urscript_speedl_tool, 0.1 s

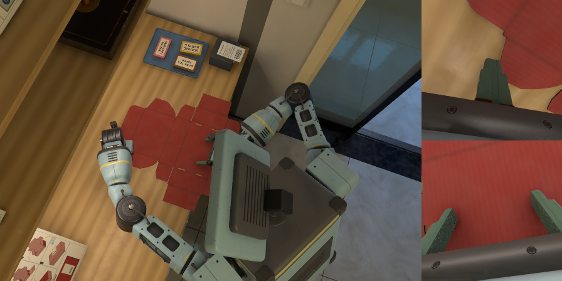R 82 1573 511, -59 78 19, 31 0 95, 99. L -255 1551 483, 3 100 1, 100 -3 0, 0. Base. Camera 1591, 7 94 34, 100 -7 0

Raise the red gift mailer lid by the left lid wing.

speedl(in_tool([0.000, 0.000, 0.000, 0.00, 0.00, 0.00]), a=5) # right
rq_move(26) # right
speedl(in_tool([-0.002, -0.007, 0.066, -0.01, 0.00, -0.04]), a=5) # left
rq_move(255) # left
set_base([0.000, 0.000, 0.00])
